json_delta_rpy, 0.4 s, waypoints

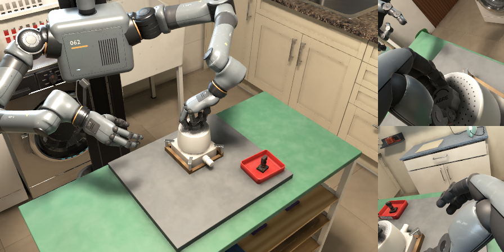R 564 22 216, -15 80 -57, 98 19 1, 69, tips 17 4 124, 27 89 125, 6 89 125, -13 40 66. L 528 244 160, 0 -4 -100, 7 100 -4, 29, tips 18 -25 123, 26 -72 125, 6 -69 125, -14 -43 57. Camera 1435 -116 945, -73 27 -63, 35 94 0

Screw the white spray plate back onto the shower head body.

{"right": {"position": {"x": -1.6, "y": 1.3, "z": 0.5}, "rotation": {"roll": -0.2, "pitch": -0.1, "yaw": 0.1}, "grip": 0.71, "thumb": {"thumb_x": -0.3, "thumb_y": -0.4, "thumb_z": 0.1}, "index": {"index_x": 0.4, "index_y": 0.4, "index_z": 0.0}, "middle": {"middle_x": 0.0, "middle_y": 0.0, "middle_z": 0.1}, "ring": {"ring_x": -0.1, "ring_y": 0.1, "ring_z": -0.1}}, "left": {"position": {"x": -0.7, "y": 1.6, "z": -2.5}, "rotation": {"roll": 0.7, "pitch": 0.0, "yaw": -44.2}, "grip": 0.14, "thumb": {"thumb_x": 7.0, "thumb_y": -48.5, "thumb_z": -25.9}, "index": {"index_x": -2.2, "index_y": 31.9, "index_z": -12.3}, "middle": {"middle_x": 0.0, "middle_y": 28.0, "middle_z": -15.0}, "ring": {"ring_x": 0.1, "ring_y": -0.1, "ring_z": 0.0}}}
